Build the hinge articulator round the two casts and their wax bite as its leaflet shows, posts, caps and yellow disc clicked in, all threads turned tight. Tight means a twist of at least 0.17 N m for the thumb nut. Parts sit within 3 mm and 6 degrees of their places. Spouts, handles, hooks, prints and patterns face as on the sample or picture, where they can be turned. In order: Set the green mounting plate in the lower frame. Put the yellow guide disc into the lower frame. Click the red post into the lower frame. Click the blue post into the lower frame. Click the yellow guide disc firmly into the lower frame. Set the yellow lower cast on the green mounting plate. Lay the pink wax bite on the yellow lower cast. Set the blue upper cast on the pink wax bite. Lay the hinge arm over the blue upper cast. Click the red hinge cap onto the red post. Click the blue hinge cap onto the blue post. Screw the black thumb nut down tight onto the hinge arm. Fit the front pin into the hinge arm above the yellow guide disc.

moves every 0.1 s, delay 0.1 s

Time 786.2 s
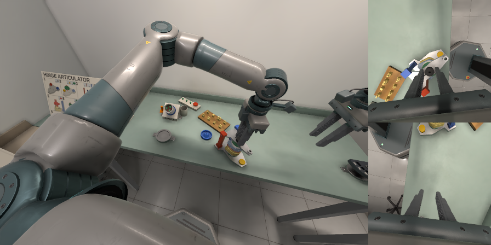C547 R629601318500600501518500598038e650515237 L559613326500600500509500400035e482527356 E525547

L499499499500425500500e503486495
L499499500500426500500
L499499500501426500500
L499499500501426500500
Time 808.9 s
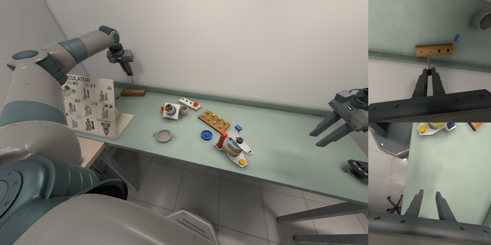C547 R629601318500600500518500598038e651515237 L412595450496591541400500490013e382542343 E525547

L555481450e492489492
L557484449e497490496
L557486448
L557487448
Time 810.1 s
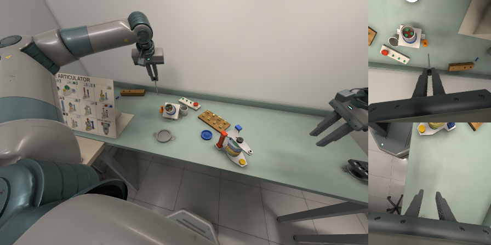C547 R629601318500600500518500598038e651515237 L466583402496591542400500490013e389532346 E525547

L557492448498501500500e541481519
L556492448
L556493448
L556492449
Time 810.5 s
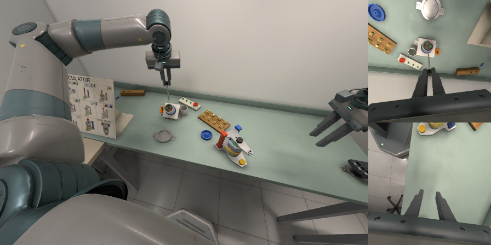C547 R629601318500600500518500598038e651515237 L482581388496591541400500491013e402526352 E525547

L556493449
L556493449e562477513
L556494449
L556494449
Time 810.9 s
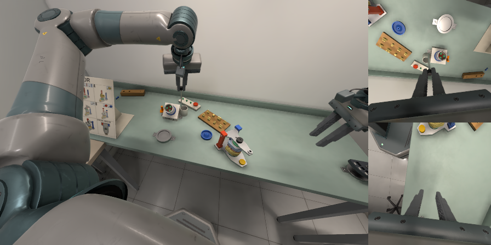C547 R629601318500600500518500598038e650515237 L500578372496591541400499491013e422518356 E525547

L556494448
L556494449
L556495449e574482496
L555495449
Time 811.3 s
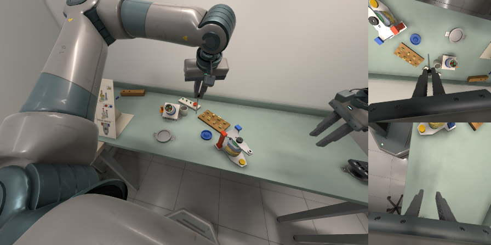C547 R629601318500600500518500598038e650515237 L521577353496591540400499491013e445512357 E525547

L556496449
L555496448
L555497449
L555498449
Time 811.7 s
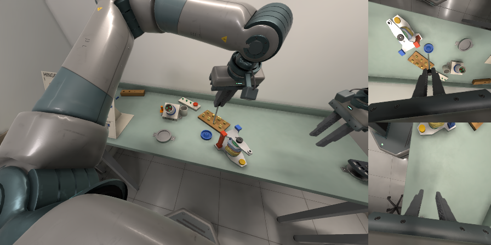C547 R629601318500600501518500598038e650515237 L537576339496591540400499491013e469507352 E525547

L555499449e570492472
L555500449
L552502451500500499500
L547505456
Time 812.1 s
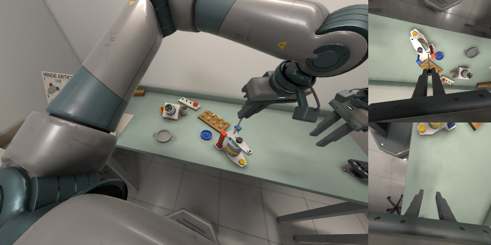C547 R629601318500600501518500598038e650515237 L557576321495591540400499491013e491505343 E525547

L534510468
L520514480
L508511491
hold
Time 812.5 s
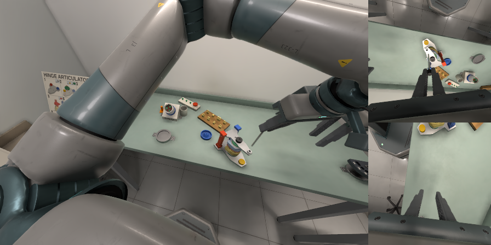C547 R628601319500600501518500598038e650515238 L566579313496591540400499491013e502507337 E525547

hold
L499500499
hold
hold
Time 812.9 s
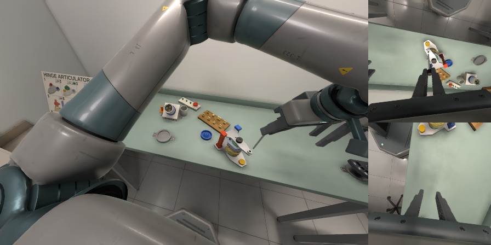C547 R629601318500600501518500598038e650515238 L567580313496591540400500491013e503507337 E525547

hold
L498499500
L497500501
L496500501
hold
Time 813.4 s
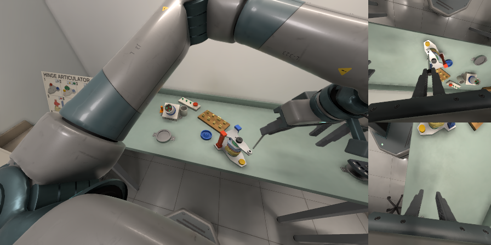C547 R629601319500600501518500598038e650515238 L566580313496591540400500491013e502507337 E525547

hold
hold
L499500499
L499505499500499500500
L499511500
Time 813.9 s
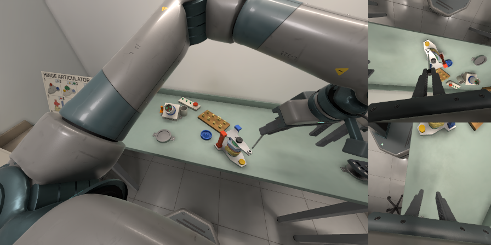C547 R629601319500600501518500598038e650515238 L566581313496591540400500491013e502508338 E525547

L498515500
L498516500501499500500
L498514499
L499511499
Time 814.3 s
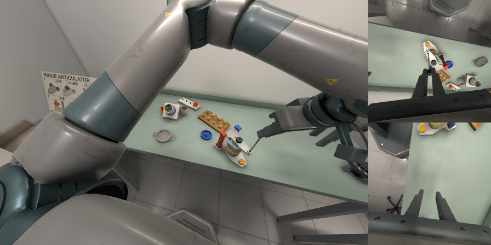C547 R629601318500600501518500598038e650515238 L566586313495591541401500489013e504510338 E525547

hold
L499503499
hold
hold
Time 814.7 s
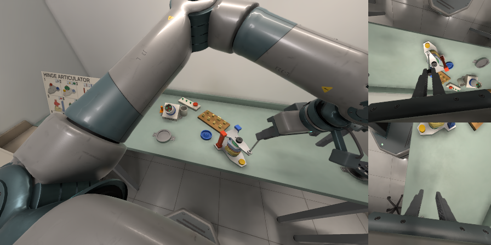C547 R629601318500600501518500598038e650515238 L566588313495591541401500489013e504511338 E525547

hold
L498506499
L498514499
L498524499
L498531500499500500500
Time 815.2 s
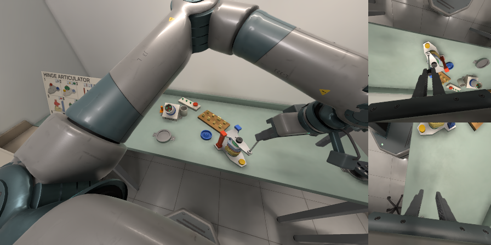C547 R629601319500600501518499598038e650515238 L566592313495591541401500489013e505513338 E525547

L499535500
L499536500
L499534499
L498530499
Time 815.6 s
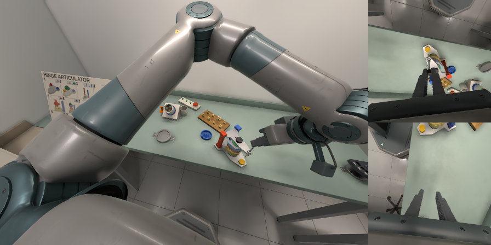C547 R629601318500600501518500598038e650515238 L566603313495591540401499489013e507521340 E525547

L498524499
L498517499
L499509499
hold
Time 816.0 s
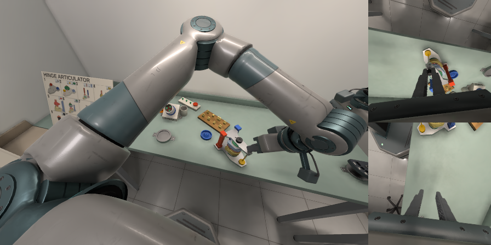C547 R629601318500600501518500598038e650515238 L566610313495591540401499489013e509525341 E525547

hold
hold
L499500499500500499515
hold
hold
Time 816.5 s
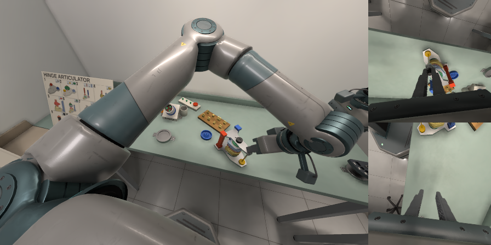C547 R629601319500600501518500598038e650515238 L566610313495591541401500489028e509525341 E525547

hold
L498497500
L499492500
L498485501
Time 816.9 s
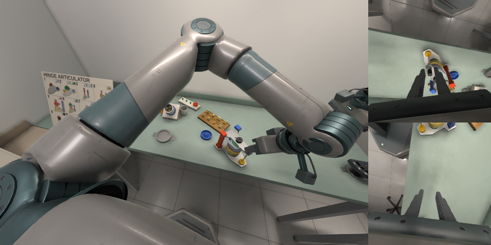C547 R629601318500600501518500598038e650515238 L566610313496591541401500489028e508525341 E525547

L495474507500498500500
L491466515500495500540e483478504
L484463528500491500540
L479466539500488500529
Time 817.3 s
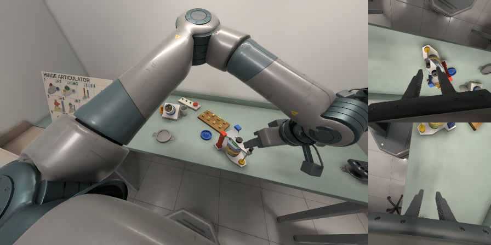C547 R629601319500600501518499598038e650515238 L564601317494591540401500485068e504519342 E525547

L477472543500487500500
L478478541500488500500
L483486533500491500500
L488493523
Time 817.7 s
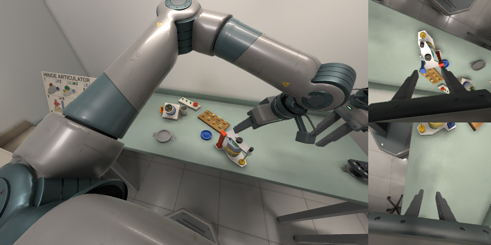C547 R629601318500600501518500598038e650515237 L557593332488592539404500471071e493515346 E525547

L492497513
L496499505501499500500
hold
L498499500
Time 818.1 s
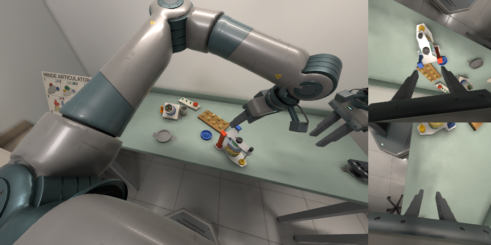C547 R629601318500600501518500598038e650515237 L556593334488591539405500470071e491515348 E525547

hold
hold
hold
hold
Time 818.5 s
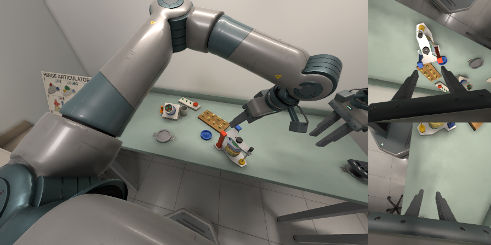C547 R629601318500600501518500598038e650515237 L556593334488591539405500470071e491515348 E525547

hold
hold
hold
hold
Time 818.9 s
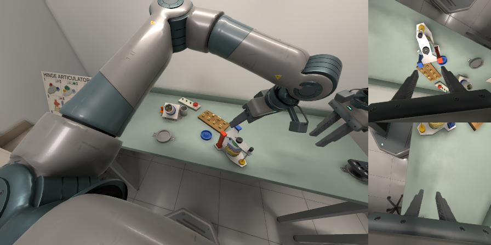C547 R629601318500600501518500598038e650515237 L556593334488591539405500470071e491515348 E525547

done
